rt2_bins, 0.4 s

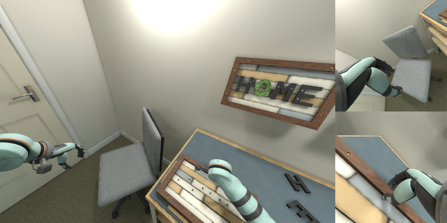R 456 -234 40, 4 1 -100, 81 -59 2, 19, tips 12 23 104, 17 55 105, 2 55 104. L 412 370 208, 0 0 -100, -98 18 0, 41, tips 13 -12 105, 18 -66 105, 3 -66 106. Base. Head 0 27. Camera 135 1 621, 84 0 -54, 0 -100 0

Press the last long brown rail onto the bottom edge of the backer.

0 128 128 124 128 128 128 241 128 128 128 128 128 128 128 128 128 128 128 128 128 128 128 123 128 128 128 128 128 128 128 128 128 128 128 128 128 128
